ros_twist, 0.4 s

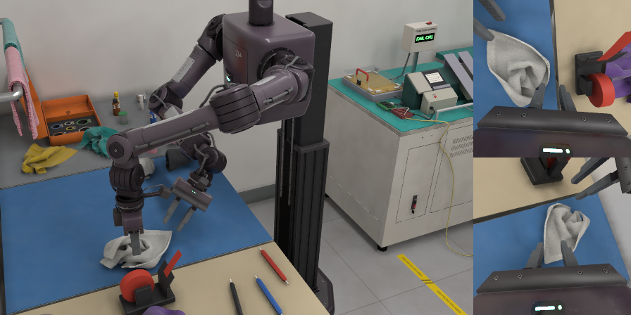R 412 183 845, 67 18 -72, 72 -38 57, 34. L 540 270 872, 1 5 -100, 20 98 5, 28. Base. Camera 734 1334 1744, -36 -79 -50, -91 41 -1

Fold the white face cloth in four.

right_twist: {linear: {x: 0.026, y: -0.012, z: -0.087}, angular: {x: -0.01, y: 0.00, z: 0.01}}
right_gripper: {position: 0.034}
left_twist: {linear: {x: 0.001, y: 0.000, z: -0.083}, angular: {x: 0.00, y: 0.00, z: -0.02}}
left_gripper: {position: 0.025}
cmd_vel: {linear: {x: 0.000, y: 0.000}, angular: {z: 0.000}}
